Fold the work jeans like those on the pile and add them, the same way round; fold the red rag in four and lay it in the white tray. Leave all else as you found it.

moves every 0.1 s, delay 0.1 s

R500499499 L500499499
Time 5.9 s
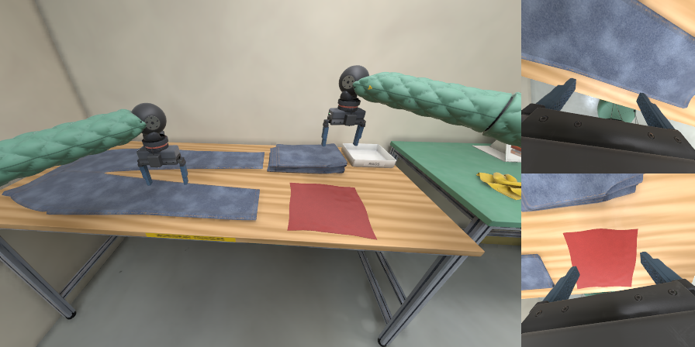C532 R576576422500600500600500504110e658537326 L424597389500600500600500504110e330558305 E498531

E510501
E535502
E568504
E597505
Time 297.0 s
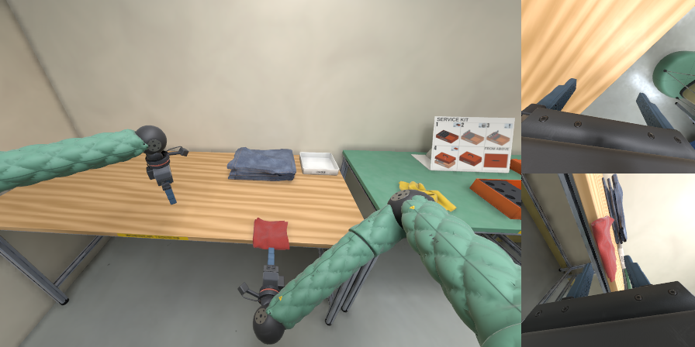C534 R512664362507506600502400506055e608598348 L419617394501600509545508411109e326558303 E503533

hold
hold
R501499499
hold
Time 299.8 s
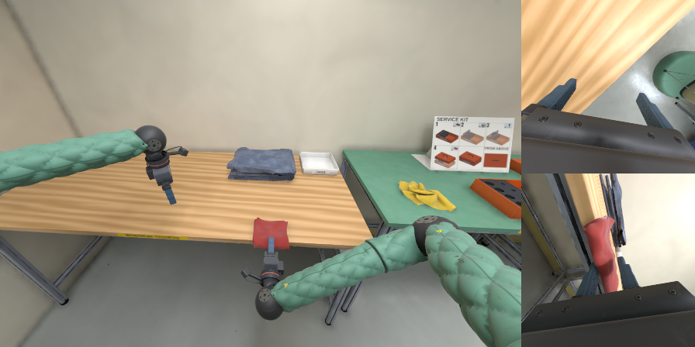C534 R513665376506503600500400503034e623611337 L419617394501600509545508411109e326558303 E503533

R501498499e502506495
Re504509493
R501499499
hold
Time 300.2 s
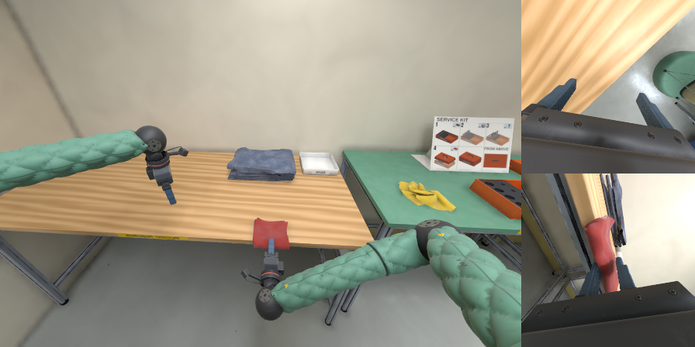C534 R513665376507504600500400504027e624613335 L419618394501600509545508411109e326558303 E503533

hold
R500498499501500500493
Re502506496
R501498499
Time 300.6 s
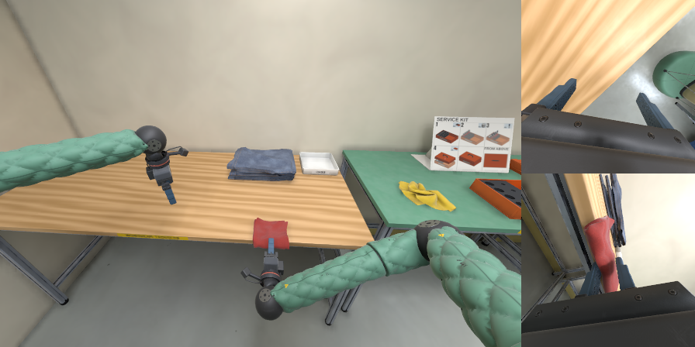C534 R512665376506503600500400503020e624614335 L419618394501600509545508411109e326559303 E503533

hold
Re501503498
R501499499500500500493
hold
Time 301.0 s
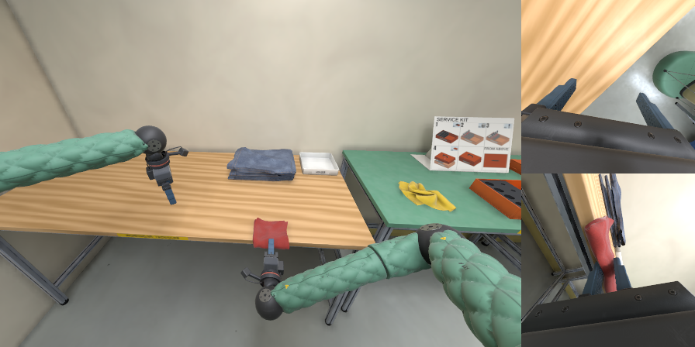C534 R513665376507503600500400503013e625615334 L419618394501600509545508411109e326559303 E503533

hold
R500498499500500500495
hold
R501498499
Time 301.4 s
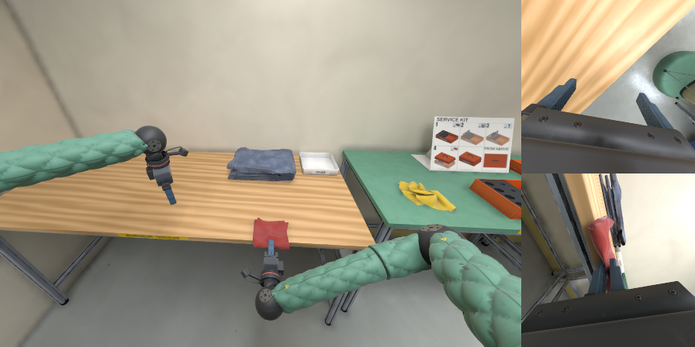C534 R513665376507503600500400503008e625616333 L419618394501600509545508411109e326559303 E503533

hold
R501498500
hold
hold
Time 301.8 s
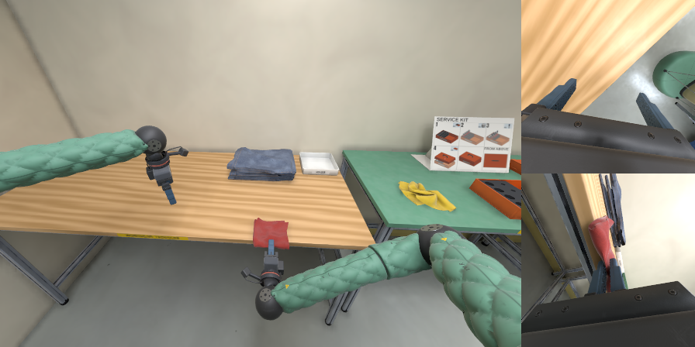C534 R513665376507503600500400503008e625616333 L419618394501600509545508411109e326559303 E503533

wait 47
R501498499
R501498498
R501497498
hold
R500497499
hold
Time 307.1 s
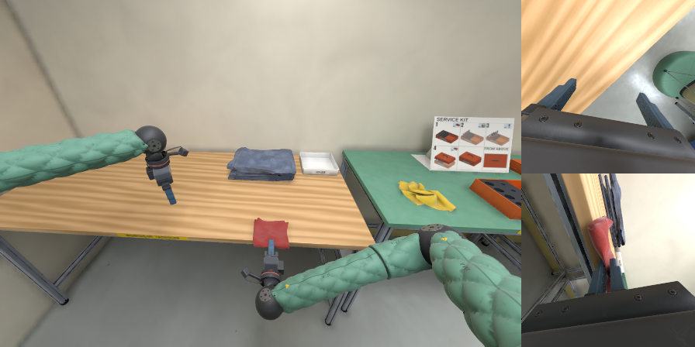C534 R513664376507503600500400503008e625616333 L419618394501600509545508411109e326559303 E503533

hold
R501499499
hold
R501497499499500500500
R501494499498499500500
R501490500496499501500
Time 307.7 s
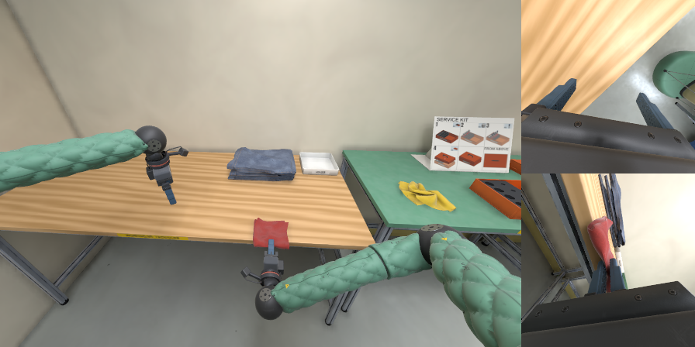C534 R513664376507504600500400504008e625615333 L419618394501600509545508411109e326559303 E503533

R501486501494500501500
R501483501491500501500e506487503
R501480502489500501500
R501479504488500501500
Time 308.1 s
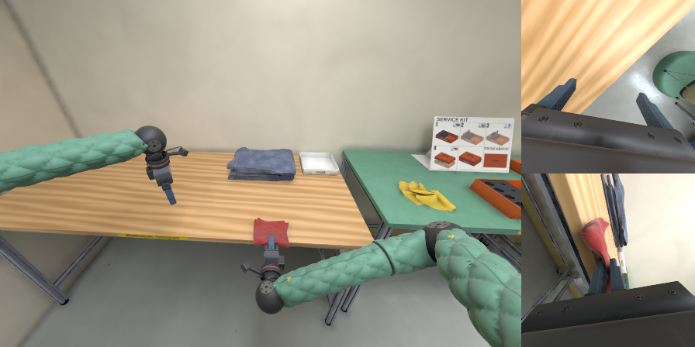C534 R513659376506512599501401512008e628612334 L419618394501600509545508411109e326559303 E503533

R501481505488500501500
R501482506488499501500
R501482507488500500500e507483504
R501481508487500500500e505481505
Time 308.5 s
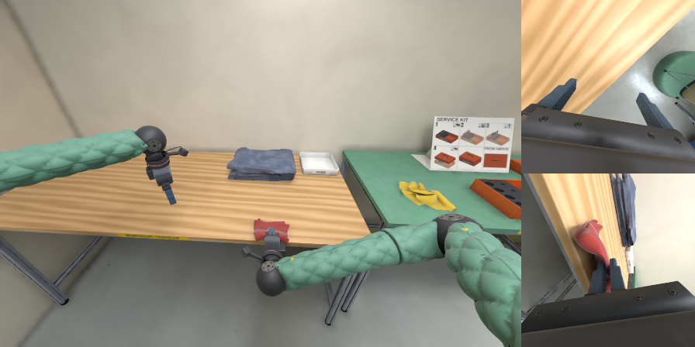C534 R513652379505529596502404529008e632606334 L419618394501600509545508411109e326559303 E503533

R501479508487500501495e504480505
R503478509488500501500
R503477509487500501500
R503476510487500501500
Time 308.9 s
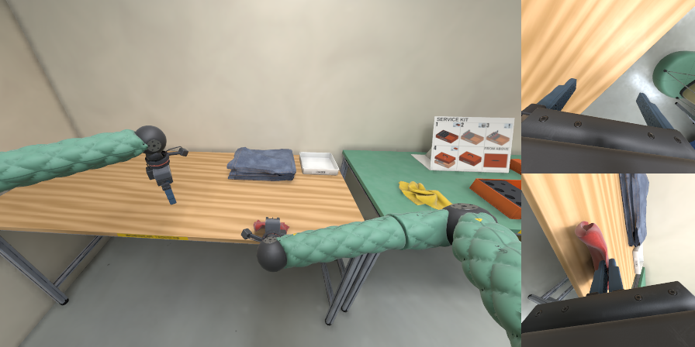C534 R513644382505546589503411546003e634597336 L419618394501600509545508411109e326559303 E503533

R503475510487500501500
R505474511488500501500
R506473512488500501500e505477503
R506474512489500501500
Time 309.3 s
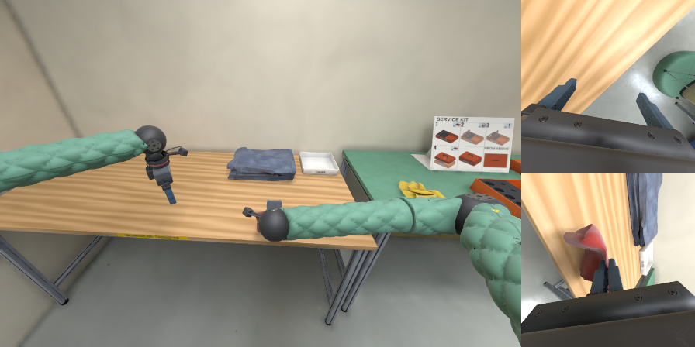C534 R514634387505561579504421561003e637590336 L419617394501600509545508411109e326558303 E503533

R506475512489500501500
R506480509491500500500
R505485507494500500500
R504490504497500500500
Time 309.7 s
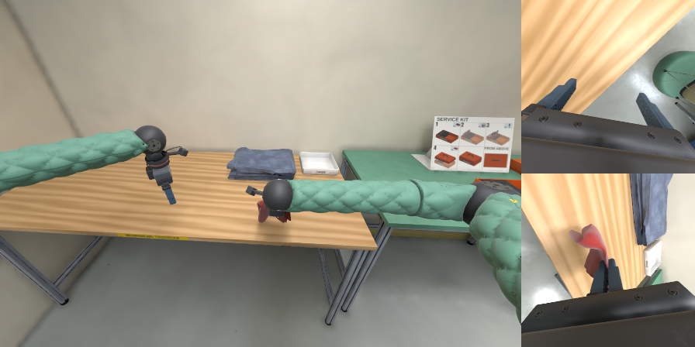C534 R516625392504572569504431572003e639581337 L419617394501600509545508411109e326558303 E503533

R502495501
hold
hold
hold
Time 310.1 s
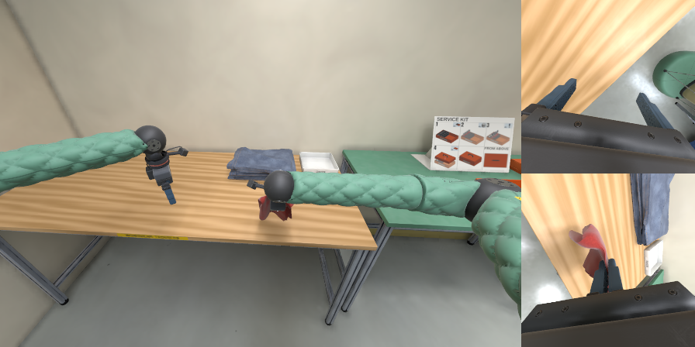C534 R517623393504574567504433574003e639580337 L419617394501600509545508411109e326558303 E503533

hold
hold
hold
hold
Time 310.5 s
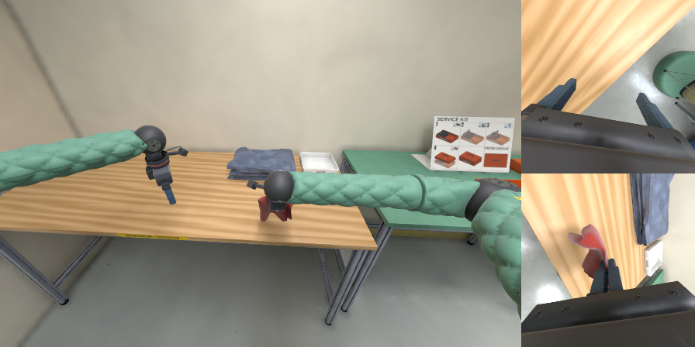C534 R517623393504574567504433574003e639580337 L419617394501600509545508411109e326558303 E503533

hold
hold
hold
hold
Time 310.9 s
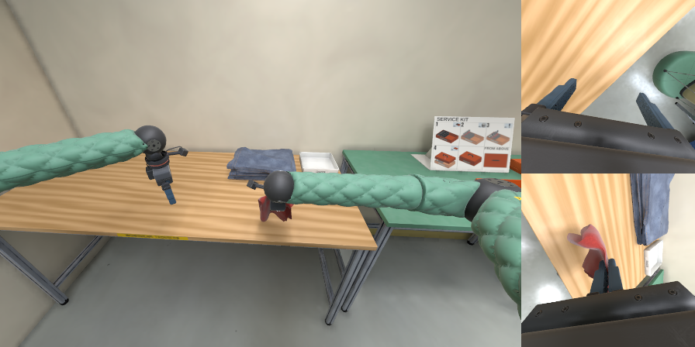C534 R517623393504574567504433574003e639580337 L419617394501600509545508411109e326558303 E503533

hold
hold
hold
hold
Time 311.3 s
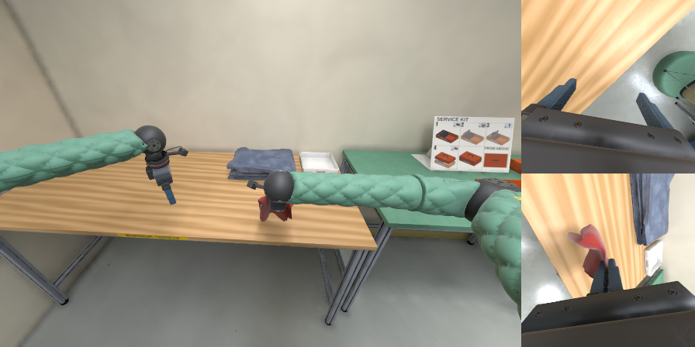C534 R517623393504574567504433574003e639580337 L419617394501600509545508411109e326558303 E503533

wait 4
B501500500
B505499500
B510498500
B514497500
B518497500
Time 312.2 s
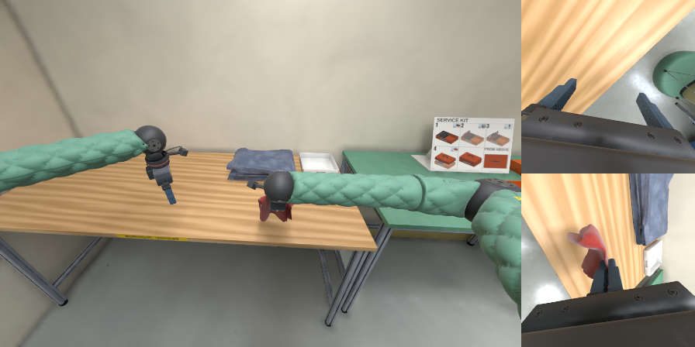C534 R517622394504574567504433574003e640580338 L419617395501600509545508411109e326559304 E503533

B523496500
B526495500
B529495500
B532495499
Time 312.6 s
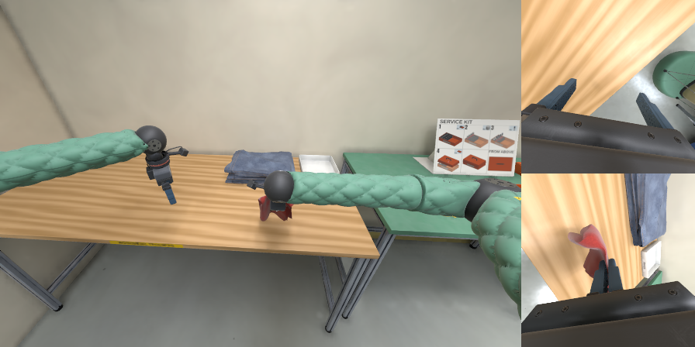C534 R517623394504574567504433574003e640580337 L419618395501600509545508411109e326559304 E503533

R501498499 B534494499
B535493500
B535494500
B535494499
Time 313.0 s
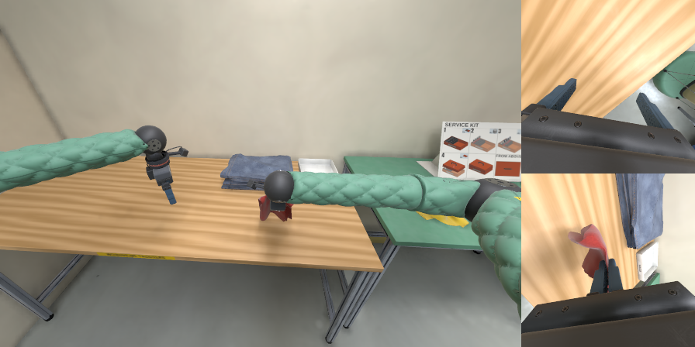C534 R517623393504574567504433574003e640580337 L419618394501600509545507411109e326558303 E503533

B534494499
B533494500
B531494500
B529495500
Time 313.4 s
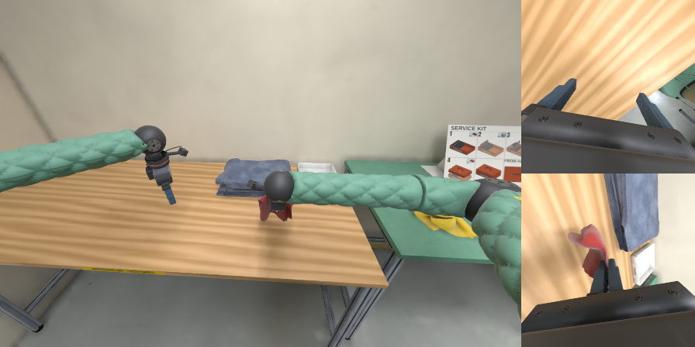C534 R517623393504574567504433574003e639580337 L419617394501600509545508411109e326558303 E503533

B526496500
B522496500
B518496500
B514498500
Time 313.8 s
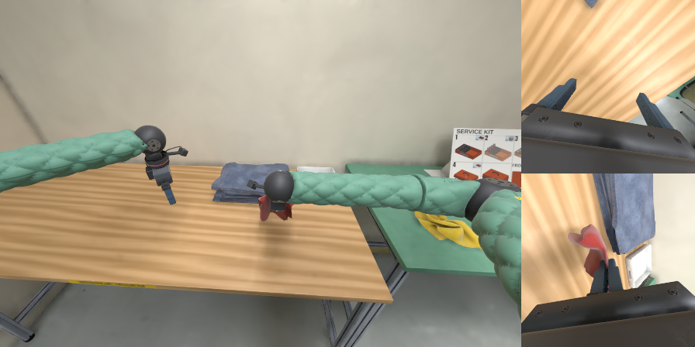C534 R517623393504574567504433574003e639580336 L419618394501600509545507411109e326558302 E503533

B509499499
hold
hold
hold
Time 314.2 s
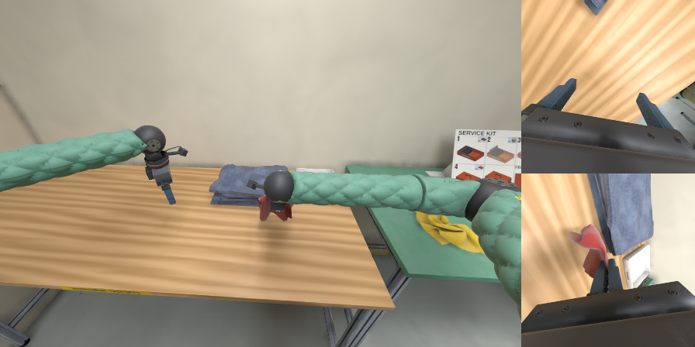C534 R517623393504574567504433574003e639579336 L419617394501600509545507411109e326558302 E503533

hold
hold
hold
hold
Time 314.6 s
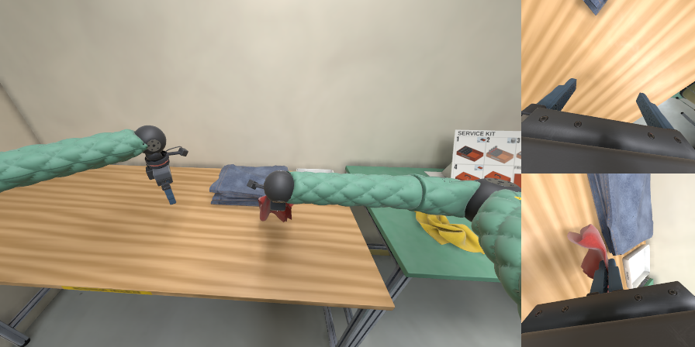C534 R517622393504574567504433574003e639580337 L419617394501600509545508411109e326558303 E503533

R507497499
R513496500
R521495503
R527494506
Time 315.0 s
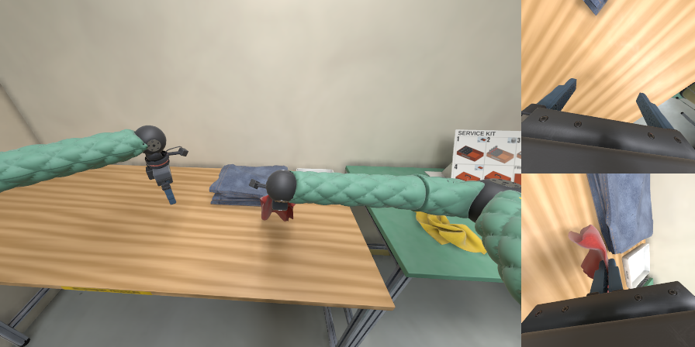C534 R520622393504574567504433574003e642579335 L419617394501600509545508411109e326558303 E503533

R535493509
R539493512
R544492516e527491477
R544492519e527489477
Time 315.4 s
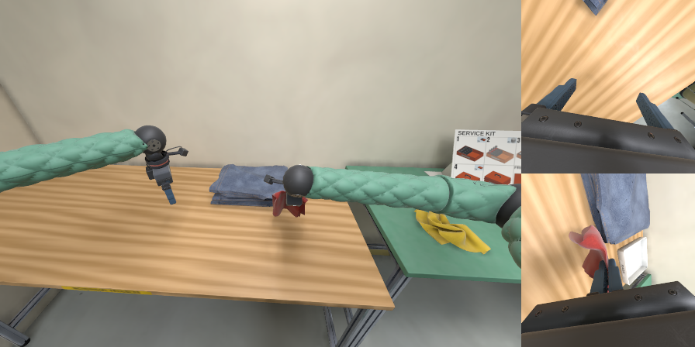C534 R532620397504574567504433574003e652577328 L419617394501600509545508411109e326558303 E503533

R542492521
R541492523
R539493525
R537494527
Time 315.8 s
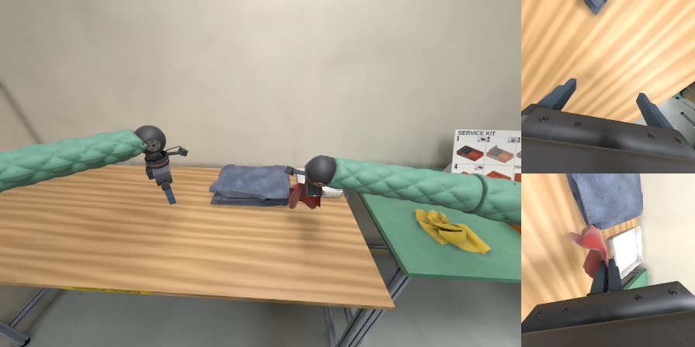C534 R549617407504574567504433574003e662573318 L419617394501600509545508411109e326558303 E503533

R535494531
R534494535e504495496
R532494540e500495501
R530494542e495497506
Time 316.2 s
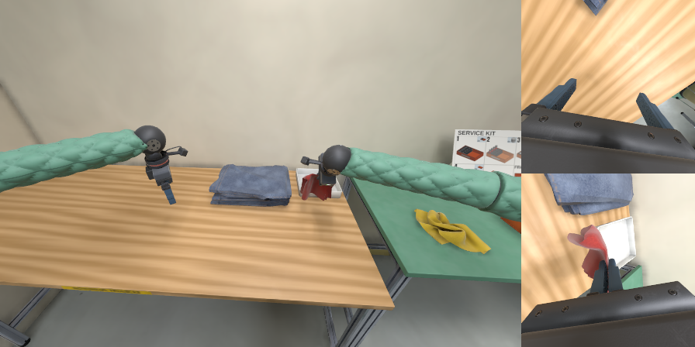C534 R564615420504574567504433574003e667571313 L419617394501600509545508411109e325558303 E503533

R525495544e491499511
R519496544
R515498545
R511498545
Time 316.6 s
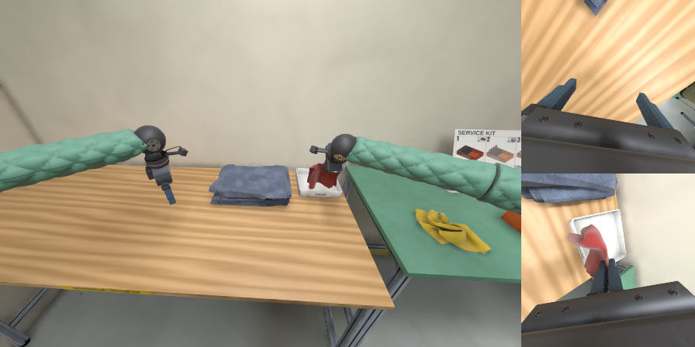C534 R574614438504574567504433574003e665569315 L419617394501600509545508411109e325558303 E503533

R509499545
R507499545e474501526
R505500544
R504499541
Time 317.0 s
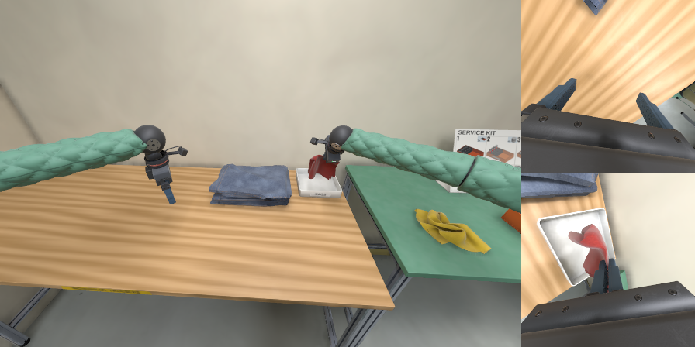C534 R578614457504575567504433574003e658569323 L419617394501600509545508411109e325558303 E503533

R502500535
R500499529
R500500521
R500499515
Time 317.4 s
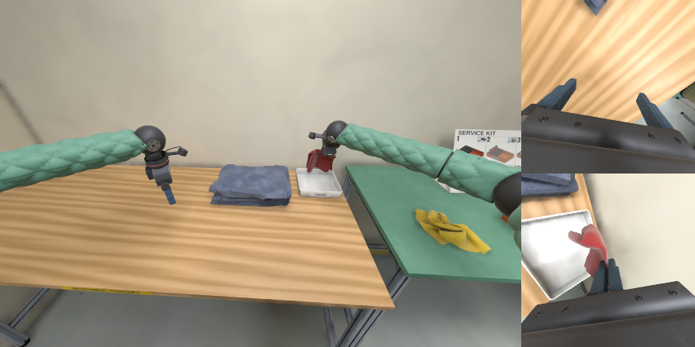C534 R579615472504574567504433574003e649570330 L419617394501600509545508411109e325558302 E503533

R500499507
hold
hold
hold
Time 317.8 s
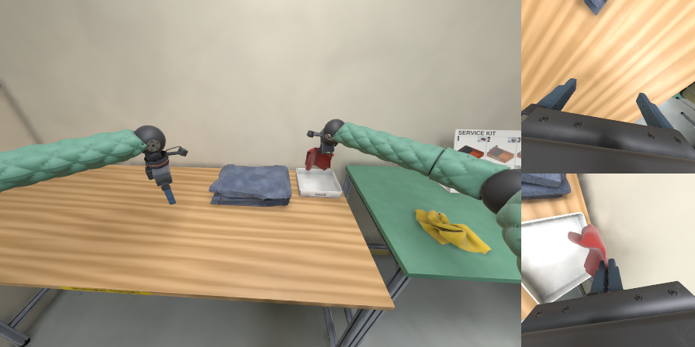C534 R579615477504574567504433574003e646571333 L419617394501600509545508411109e325558302 E503533

hold
hold
hold
hold
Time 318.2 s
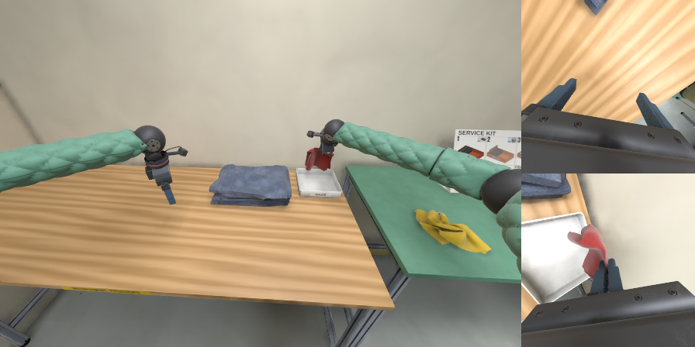C534 R579615477504574567504433574003e646571333 L419617394501600509545508411109e325558302 E503533

R501498499
hold
hold
hold
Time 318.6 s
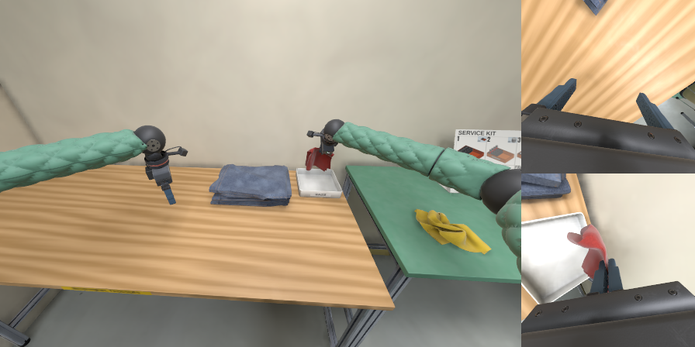C534 R579615477504574567504433574003e646571333 L419617394501600509545508411109e325558302 E503533

hold
hold
hold
hold
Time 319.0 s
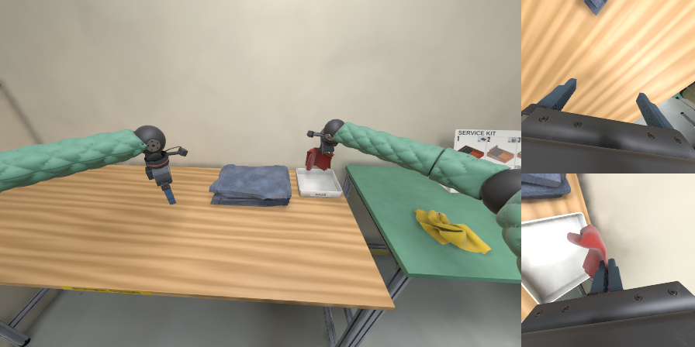C534 R579615477504574567504433574003e646571333 L419617394501600509545508411109e325558302 E503533

hold
hold
hold
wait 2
R502499501
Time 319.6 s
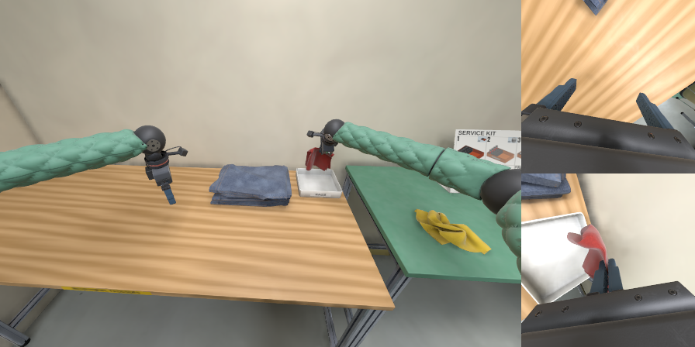C534 R579615477504574567504433574003e646571333 L419617394501600509545508411109e325558302 E503533

R502499505
R502499509
R502498512e483499513
R502499515
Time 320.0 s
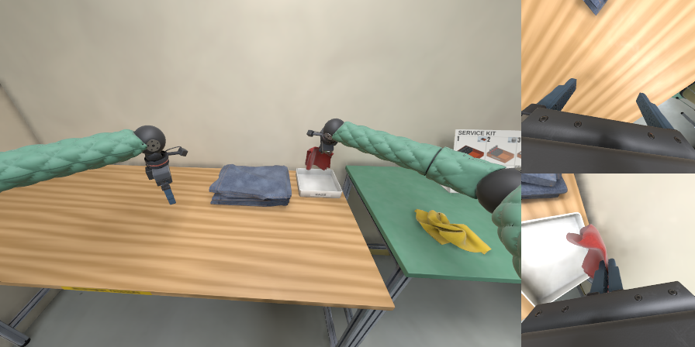C534 R579615480504574567504433574003e645571334 L419617394501600509545508411109e325558302 E503533

R502498517
R503498517
R503498517
R502499516
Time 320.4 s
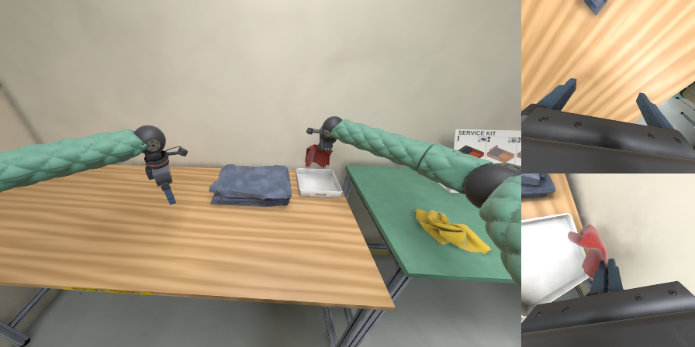C534 R580616487504574567504433574003e640570337 L419617394501600509545508411109e325558302 E503533

R502500516500500500500
R502503516
R502507516
R502510511
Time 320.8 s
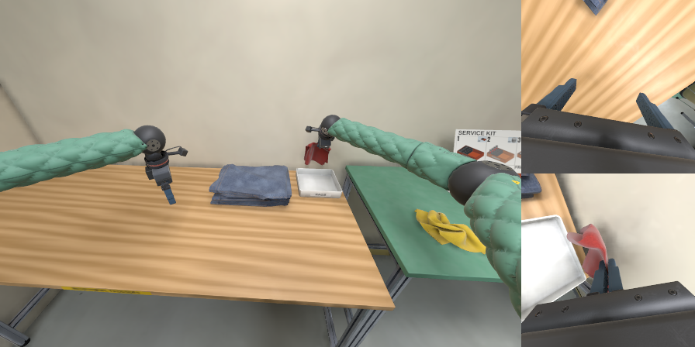C534 R581618495504575567504433574003e632571342 L419617394501600509545508411109e326558302 E503533

R501512506
R501515502
R501516500501500500500
R501514499
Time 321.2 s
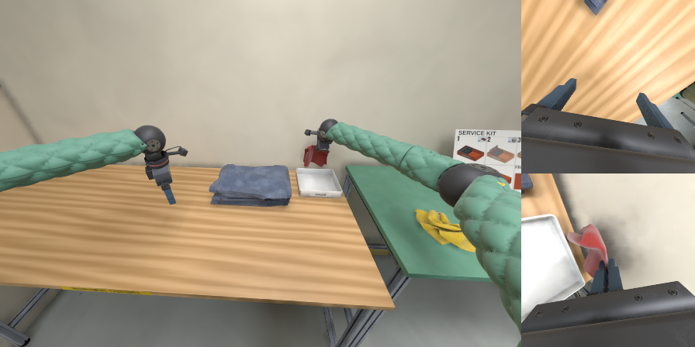C534 R581623497504574567504433574003e630573343 L419617394501600509545508411109e326558302 E503533

R501513499e487508506
R500510499
R500507498
hold
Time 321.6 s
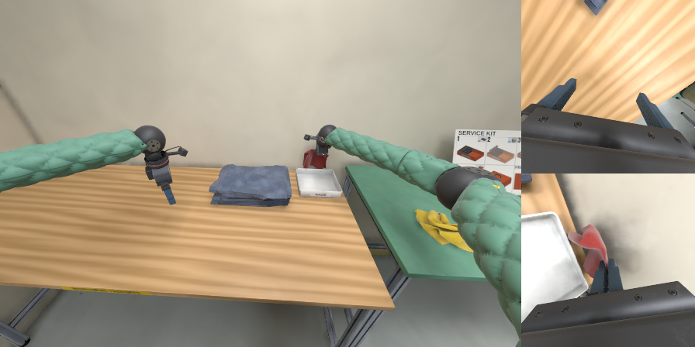C534 R581629498504574567504433574003e629576343 L419617394501600509545508411109e325558302 E503533

hold
hold
hold
hold
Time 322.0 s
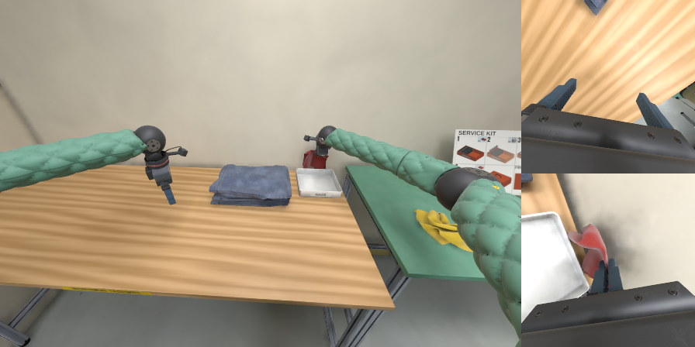C534 R581629497504574567504433574003e629576343 L419617394501600509545508411109e326558302 E503533

hold
hold
hold
hold
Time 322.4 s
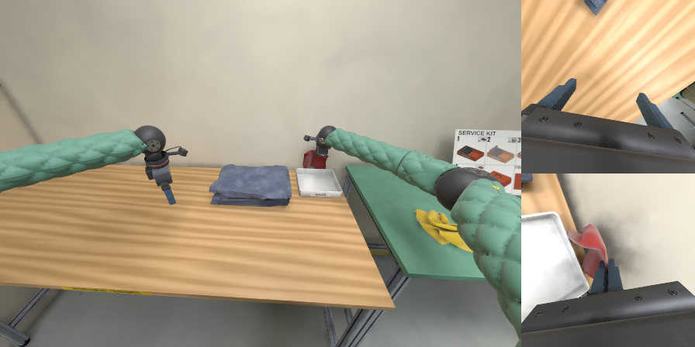C534 R581629497504574567504433574003e629576343 L419617394501600509545508411109e326558302 E503533

R501500497501500500500
R501502495
R501504492
R500505490
R500508487501500500500
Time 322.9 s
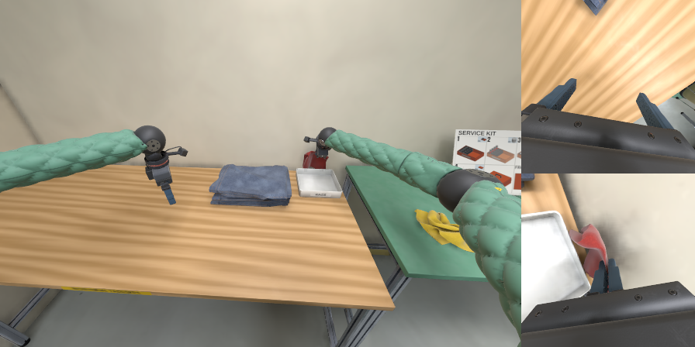C534 R581630496504573568504432573003e631577342 L419617394501600509545508411109e326558302 E503533

R500510485502500500500
R501511485
R500511485
R500512485
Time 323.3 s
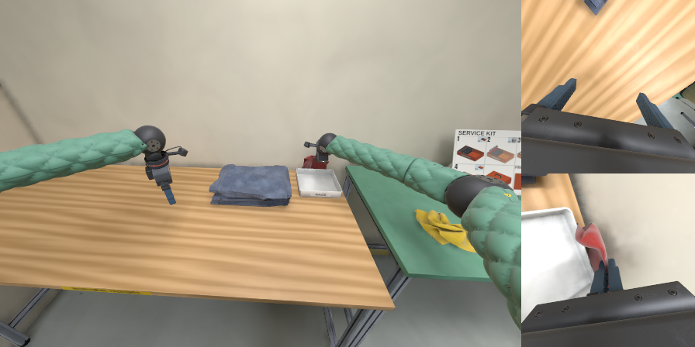C534 R580635491504572569504430572003e635580339 L419617394501600509545508411109e325558302 E503533

R500512485
R499512486
R500512486
R500512485e500507498
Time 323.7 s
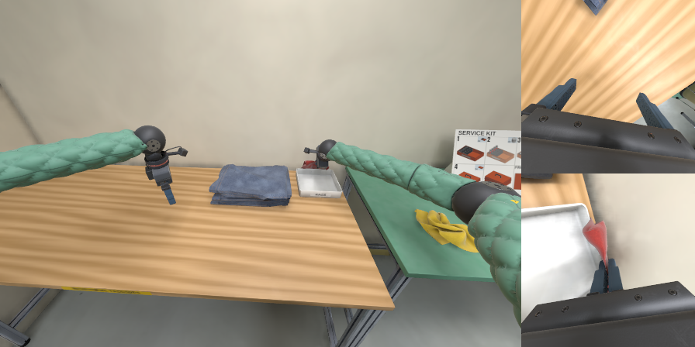C534 R580640486504572569504430572003e639582336 L419617394501600509545508411109e325558302 E503533

R501511484e501506498
R500510484499500501500
R500511483
R500510484498500500500
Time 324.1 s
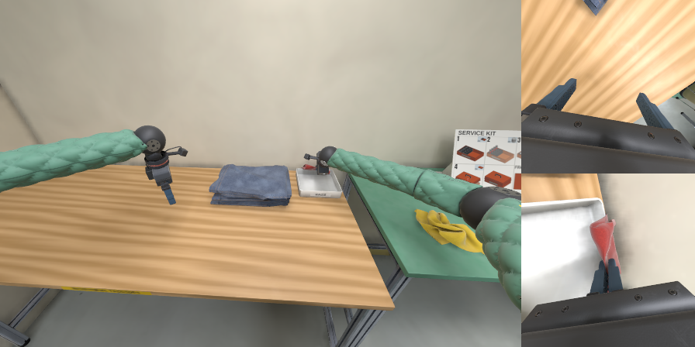C534 R579646479504572569505431572003e643585333 L419617394501600509545508411109e325558302 E503533

R500509484
R499508486
R500507487499500501500
R500504490
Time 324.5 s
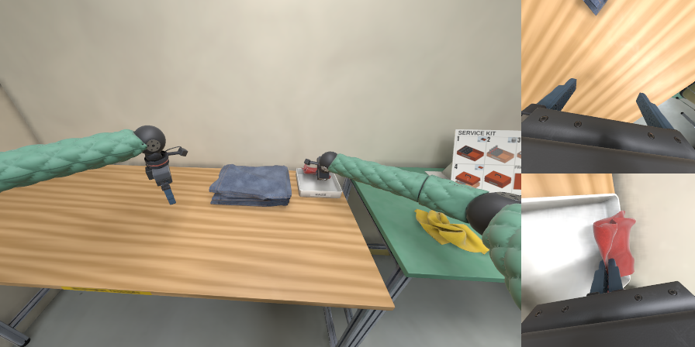C534 R579650474504573568504432573003e645586331 L419617394501600509545508411109e325558302 E503533

R501502493499500500500
R500500496
hold
hold
